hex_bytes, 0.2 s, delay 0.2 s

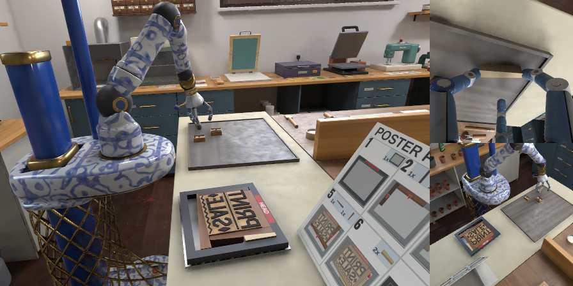R -83 415 1275, 25 96 9, 14 -13 98, 76, tips 0 -48 146, 41 25 146, -37 22 146. Base. Camera 452, -2 39 92, 100 4 0

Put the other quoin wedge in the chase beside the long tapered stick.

7F28097C5800800800918800800800800800800800800800800800800
